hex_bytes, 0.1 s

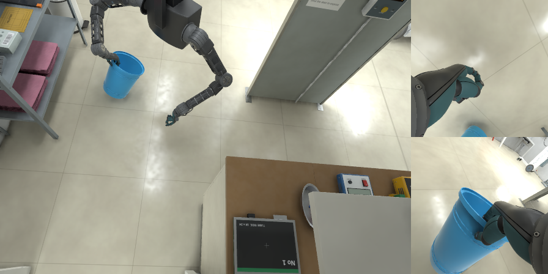R -484 1551 1274, -14 98 -11, 77 17 61, 0, tips 15 41 123, 20 52 125, 3 53 126, -13 57 120. L -75 1630 872, -91 41 6, -41 -91 1, 0, tips 33 -78 94, 29 -110 121, 6 -40 64, -10 -37 59. Base. Camera 1910, 13 90 42, 99 -15 0

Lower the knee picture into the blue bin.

75D7EA7D984E816814FFB800800800800800800800800800800800800800800800800800800FFF800800800800800800800800800800800800800800800
